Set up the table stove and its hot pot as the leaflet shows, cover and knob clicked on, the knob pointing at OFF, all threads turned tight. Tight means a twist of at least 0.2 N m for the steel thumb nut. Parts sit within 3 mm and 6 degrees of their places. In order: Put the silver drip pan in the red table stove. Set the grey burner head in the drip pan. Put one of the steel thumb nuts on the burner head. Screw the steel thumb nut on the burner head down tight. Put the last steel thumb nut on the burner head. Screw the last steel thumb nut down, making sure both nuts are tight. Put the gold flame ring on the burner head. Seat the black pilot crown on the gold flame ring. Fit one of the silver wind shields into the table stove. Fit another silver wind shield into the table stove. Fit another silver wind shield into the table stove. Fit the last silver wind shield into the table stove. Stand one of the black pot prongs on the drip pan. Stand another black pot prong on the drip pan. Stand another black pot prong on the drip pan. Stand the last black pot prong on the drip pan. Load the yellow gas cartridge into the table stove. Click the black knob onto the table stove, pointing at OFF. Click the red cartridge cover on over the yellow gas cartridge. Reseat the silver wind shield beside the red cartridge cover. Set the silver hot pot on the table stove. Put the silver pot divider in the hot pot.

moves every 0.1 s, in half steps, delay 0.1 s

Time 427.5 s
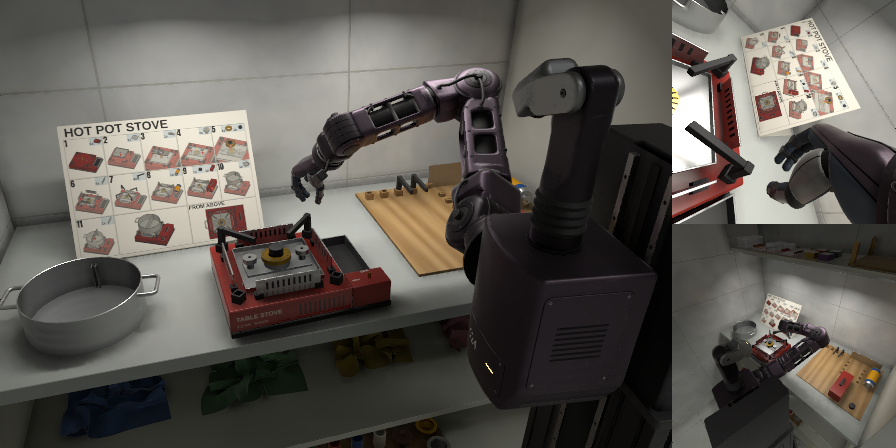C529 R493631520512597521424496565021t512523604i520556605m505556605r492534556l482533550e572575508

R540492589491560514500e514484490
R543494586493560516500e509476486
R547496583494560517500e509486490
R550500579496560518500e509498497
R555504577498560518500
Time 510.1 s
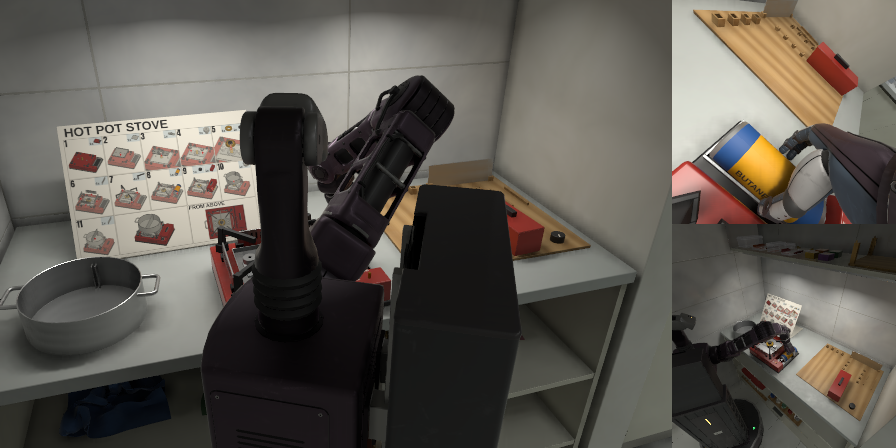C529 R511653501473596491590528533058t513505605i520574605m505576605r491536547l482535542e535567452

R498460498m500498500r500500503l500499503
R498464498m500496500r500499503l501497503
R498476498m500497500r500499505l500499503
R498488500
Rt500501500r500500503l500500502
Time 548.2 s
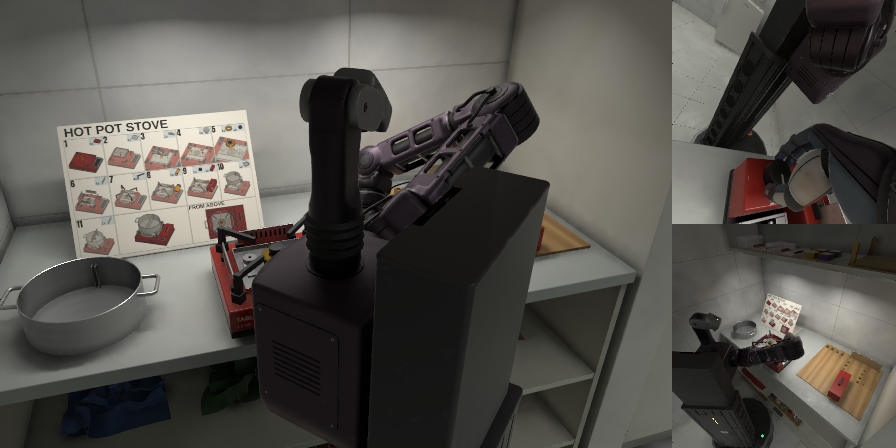C529 R521649470502600496474497403027t514519604i520559606m505558605r491536547l482535543e573573468

Rt499492500i499509500m500509500r500500501l500500501
Rt499492500i500508500m500509500r500497503l501498502
Rt499495500i500504500m500505500r500499505l500498504
Rt500499500r500499503l500499503
Rr500500502l500500502
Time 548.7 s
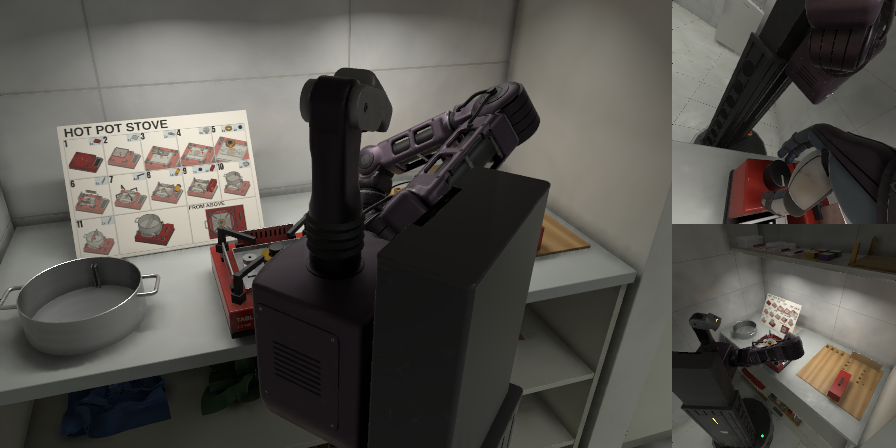C529 R521649470502600496474497403043t513511604i520567606m505567605r491534551l482533546e573573468

Rt500501500r500501503l500501503
hold
Rl501500501
Rr500500501l501500501
hold
Rl500500501
Rr500499501
Rl500499501
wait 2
R499486498t500505500i500495500m500495500
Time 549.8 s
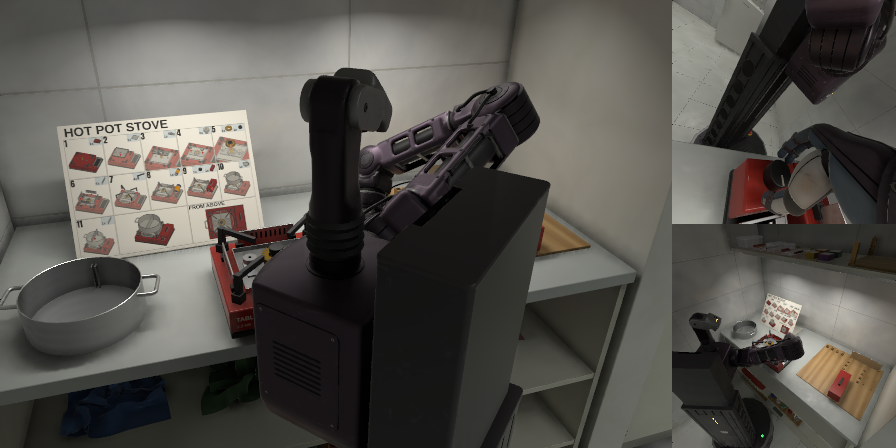C529 R521649470502600496474497403043t513512604i520567606m505567605r491534555l482533550e573573468

R500472500500502500500
R511464511500514500500t500505500i500494500m500495500
R523466525500530500500t500504500i500495500m500495500
R536474539500544500500t500504500m500496500
R544482549500554500500i500497499m500498499
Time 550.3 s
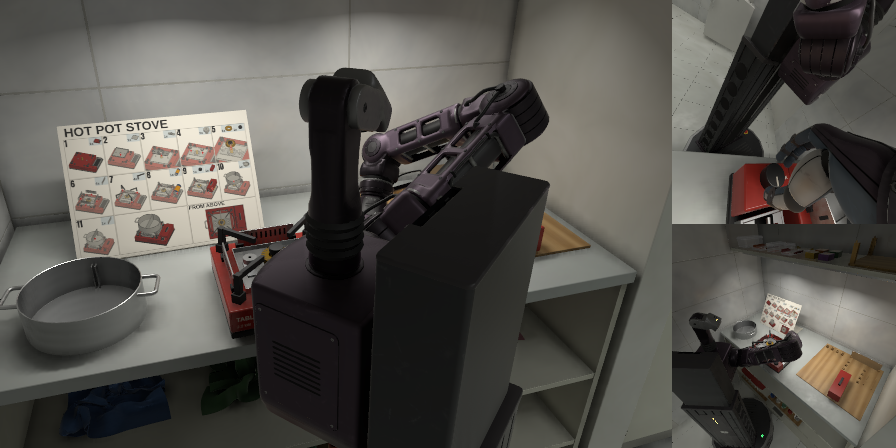C529 R524642473501600496461496408030t513518604i520560606m505560605r491534555l482532550e576569459

R548484554500560500500t501516496i499491498m500492497r500500498l500501498
R548484554502562499500t500505499i500497499m500497499r501500500l500500499e525506461
R548484554502562499500t501513496i500494498m500493498r500500498l500500498e532520463
R548486554500560500500t499493502i501505501m500504502r500500501l501500501e533530469
R547486552500560500500t499492502e532534472
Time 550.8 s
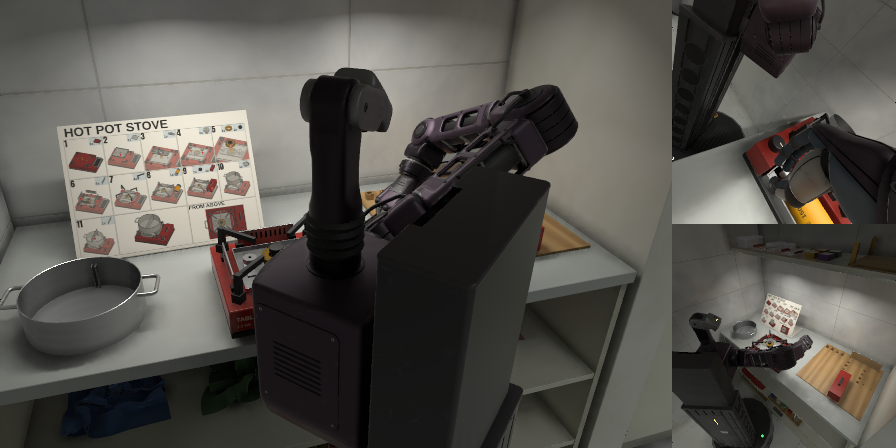C529 R537637487498600496419496441010t514530602i519552604m505553603r492534554l482533549e584572449

R547486550502560499500e531534470
R545486546502560499500e531538470
R547490546502562499500e528538473
R546492544500560500500e525538472
R545492540500560500500e522540476
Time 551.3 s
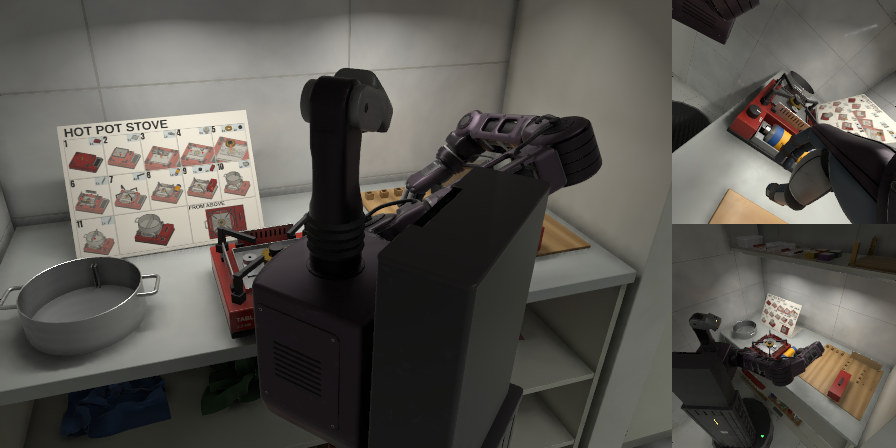C529 R549635499496600498401496487025t512521604i520558605m505558605r492534555l482533550e590580443

R541494537502560499500e523544471
R542494534502562499500e522546474
R542496533502560499500e517540478
R542496533502560499500e511528480
R543496530501560497500e506512482
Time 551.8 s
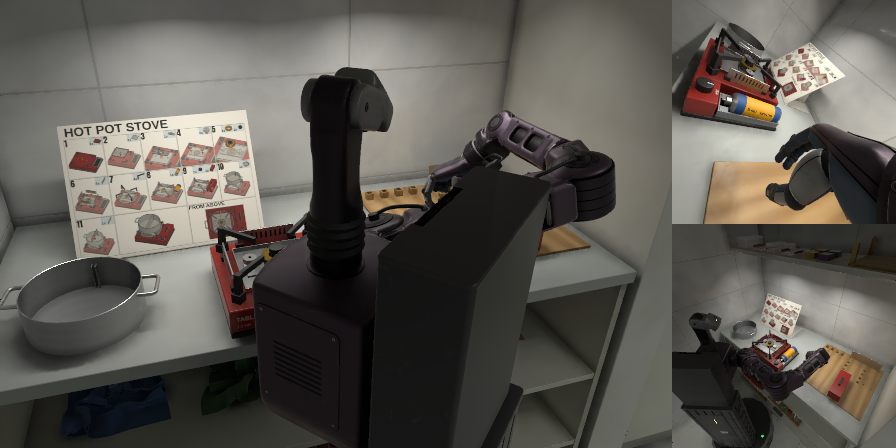C529 R562633510495600501411495545025t512520604i520558605m505558605r492534555l482533550e596592435

R543496530500562500500e505510481
R541498531500562500500e507524486
R542498533502560499500e508530492
R542496533502560499500e506524498
R540496529501560497500e501506502
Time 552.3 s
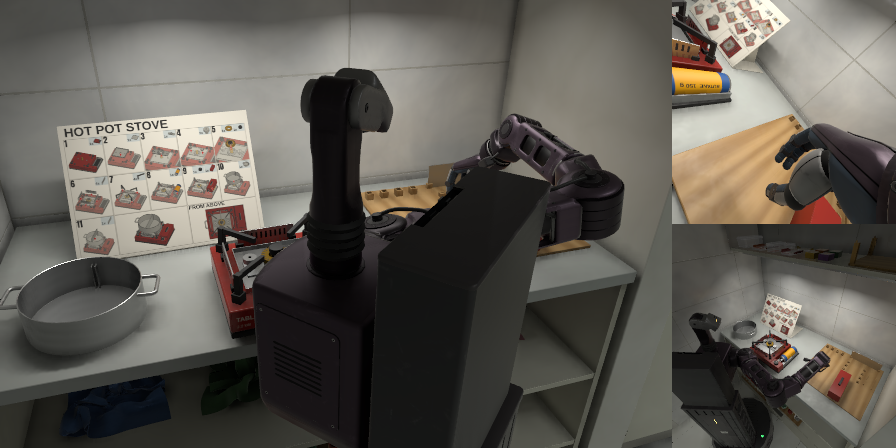C529 R574633518496600504448495585025t512520604i520558605m505558605r492534555l482533550e597596432

R539498527501562497500e497490503
R537500528501562497500
R536502524502560499500
R533504523500560500500
R533506521499560498500
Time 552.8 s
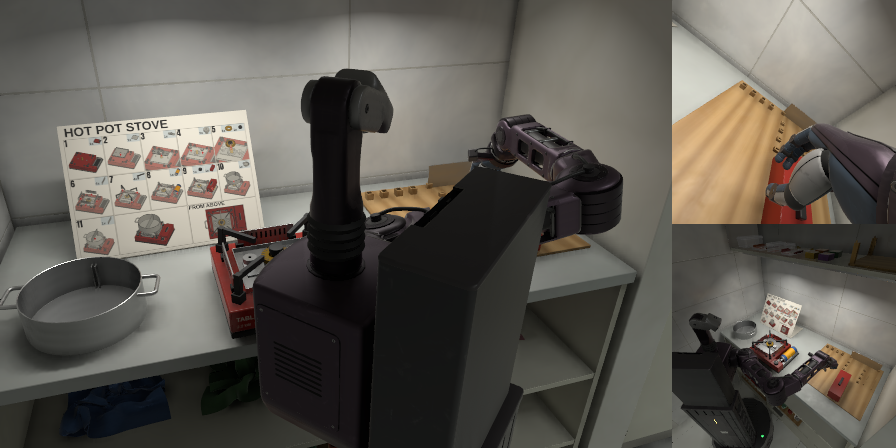C529 R584633525499600505494495600025t512520604i520558605m505558605r492534555l482533550e596591433

R532508519501562497500
R531508517501562497500e483470533
R528510516499560498500e485482541
R528510516500562500500
R526510515500562500500
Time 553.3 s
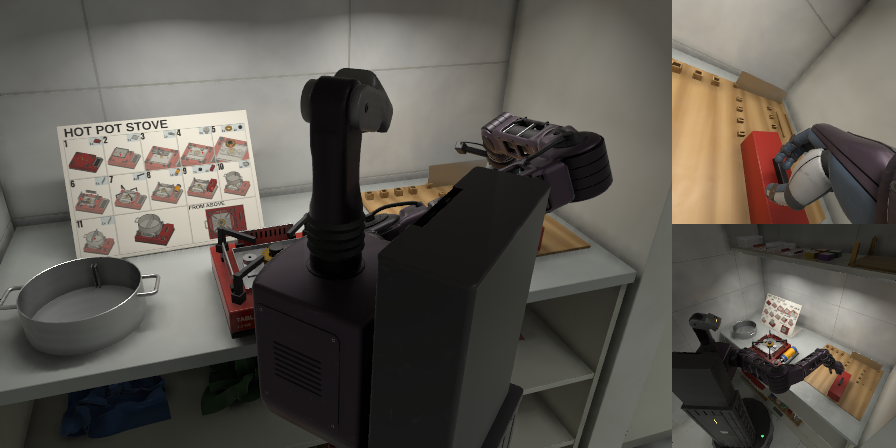C529 R593635530502600505547495588025t512520604i520558605m505558605r492534555l482533550e592582440

R526510515501560497500
R526510515501560497500
R524508512499554498500e475494554
R519506509499544498500e476496547
R512504508500530500500e482500535
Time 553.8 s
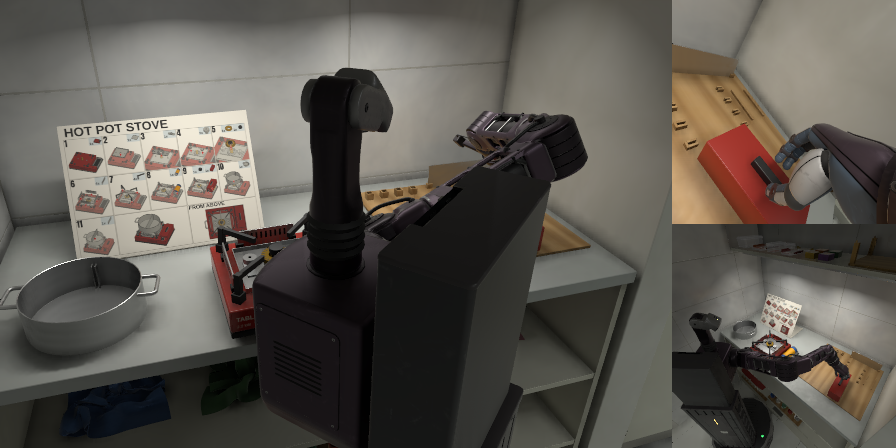C529 R601638534504600503585495552025t512520604i520558605m505558605r492534555l482533550e587580453

R506502504500518500500e489504522
R503500501
hold
hold
hold
